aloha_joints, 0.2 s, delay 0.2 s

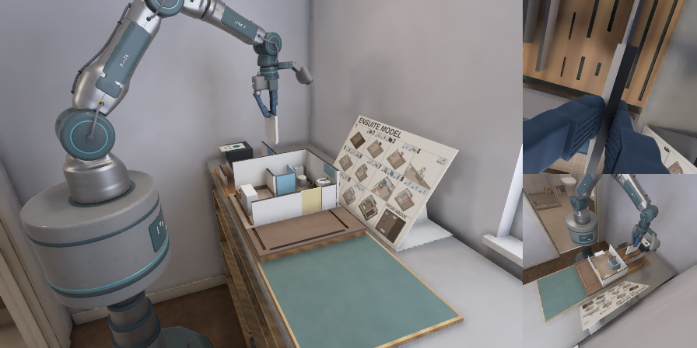R joints -32 35 84 0 61 109, 555 324 277, 0 1 -100, 98 21 0, 7. Torso joints 233. Base. Camera 431 -831 562, 5 91 -41, 99 -9 -7
[-0.551, 0.603, 1.463, 0.006, 1.067, 1.907, 0.08, 0.233, 0.000, 0.000, 0.000]

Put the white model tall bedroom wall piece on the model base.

[-0.354, 0.570, 1.478, -0.003, 1.089, 1.705, 0.00, 0.233, 0.000, 0.000, 0.000]
